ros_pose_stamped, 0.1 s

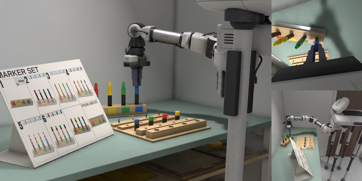R 834 -115 135, -1 1 -100, -1 -100 -1, 12. Base. Camera -597 1136 429, 74 -65 -17, -66 -76 1
pose: {position: {x: 0.8343, y: -0.1145, z: 0.1353}, orientation: {x: -1.000, y: 0.003, z: 0.005, w: 0.005}}
gripper: {position: 0.0120}
base: {forward: 0.0000, left: 0.0000, turn_left: 0.000}

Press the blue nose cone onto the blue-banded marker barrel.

pose: {position: {x: 0.8343, y: -0.1145, z: 0.1283}, orientation: {x: -1.000, y: 0.003, z: 0.006, w: 0.005}}
gripper: {position: 0.0000}
base: {forward: 0.0000, left: -0.0001, turn_left: 0.000}
